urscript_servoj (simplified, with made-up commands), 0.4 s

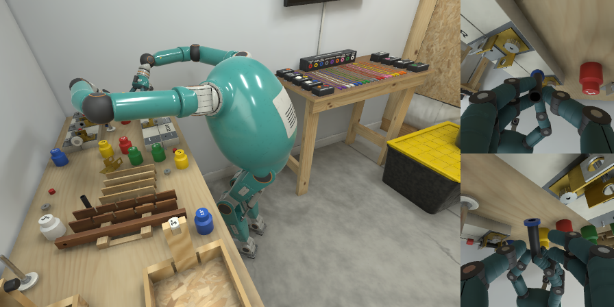R joints 114 43 -71 89 -69 52 67, 517 132 995, 1 71 -71, -100 0 0, 25, tips 0 -22 145, 12 20 147, -12 20 147. L joints 107 86 -78 95 -38 65 39, 523 192 996, 0 -71 -71, 97 18 -18, 5, tips 0 13 145, 12 -10 147, -12 -9 147. Torso joints 401. Base. Camera -387 948 1443, 36 -73 -57, -92 -40 -7
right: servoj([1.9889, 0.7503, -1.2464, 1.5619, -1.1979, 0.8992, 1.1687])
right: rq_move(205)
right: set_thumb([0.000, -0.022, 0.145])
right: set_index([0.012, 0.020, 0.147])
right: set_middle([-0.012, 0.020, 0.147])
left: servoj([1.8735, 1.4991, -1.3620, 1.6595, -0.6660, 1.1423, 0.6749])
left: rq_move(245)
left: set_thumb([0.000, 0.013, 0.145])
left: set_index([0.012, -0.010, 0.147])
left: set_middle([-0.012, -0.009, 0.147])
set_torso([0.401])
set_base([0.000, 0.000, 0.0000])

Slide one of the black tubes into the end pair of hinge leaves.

right: servoj([1.9850, 0.7143, -1.2492, 1.5246, -1.2119, 0.8974, 1.1157])
right: set_thumb([0.000, -0.021, 0.145])
left: servoj([1.8737, 1.4991, -1.3620, 1.6607, -0.6665, 1.1427, 0.6757])
left: rq_move(255)
left: set_thumb([0.000, 0.002, 0.141])
left: set_index([0.012, -0.001, 0.144])
left: set_middle([-0.012, -0.001, 0.143])
set_base([0.000, 0.000, 0.0002])
